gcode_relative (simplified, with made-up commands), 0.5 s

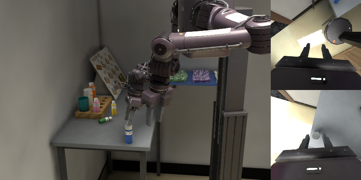R 385 85 114, 25 3 -97, 12 -99 0, 45. L 306 360 233, 11 -13 -98, -76 -65 0, 41. Base. Camera 440 1358 688, -7 -94 -32, -100 8 -2

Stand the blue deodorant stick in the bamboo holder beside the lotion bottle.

T1 G91 G1 X0.0 Y0.2 Z-42.9
